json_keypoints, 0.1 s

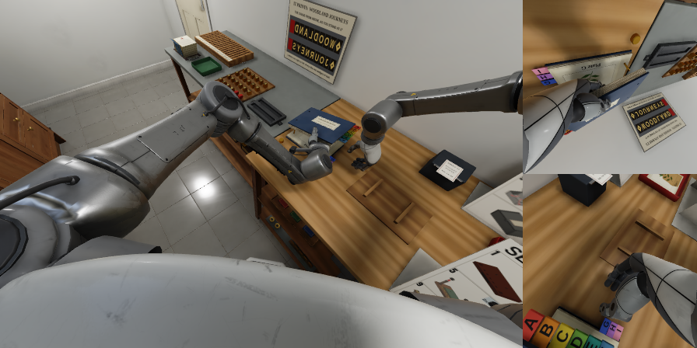R 629 -296 946, 45 27 -85, -52 -70 -49, 34, tips 15 26 134, 25 76 135, 7 76 136, -11 77 131. L 695 -127 1038, 92 -7 38, -37 14 92, 29, tips 26 -86 118, 33 -127 126, 6 -135 133, -21 -128 127. Base. Head 9 57. Camera 127 8 1511, 53 9 -84, 16 -99 0
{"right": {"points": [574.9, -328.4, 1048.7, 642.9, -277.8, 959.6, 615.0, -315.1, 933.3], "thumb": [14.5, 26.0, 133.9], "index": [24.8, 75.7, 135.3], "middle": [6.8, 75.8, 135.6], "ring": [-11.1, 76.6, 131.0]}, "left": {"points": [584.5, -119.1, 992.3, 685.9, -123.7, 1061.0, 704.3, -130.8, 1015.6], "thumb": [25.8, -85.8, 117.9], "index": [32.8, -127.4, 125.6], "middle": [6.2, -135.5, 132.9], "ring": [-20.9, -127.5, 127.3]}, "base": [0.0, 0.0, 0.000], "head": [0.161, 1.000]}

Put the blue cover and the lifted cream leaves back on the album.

{"right": {"points": [574.9, -328.1, 1049.1, 642.8, -277.7, 959.9, 615.1, -314.7, 933.7], "thumb": [13.9, 25.3, 134.7], "index": [24.8, 76.0, 135.4]}, "left": {"points": [585.0, -119.1, 984.9, 688.7, -124.9, 1047.5, 701.7, -130.0, 1016.0], "thumb": [31.2, -106.6, 95.7], "index": [29.9, -98.3, 133.7], "middle": [6.2, -135.7, 133.5], "ring": [-20.6, -123.9, 128.8]}}
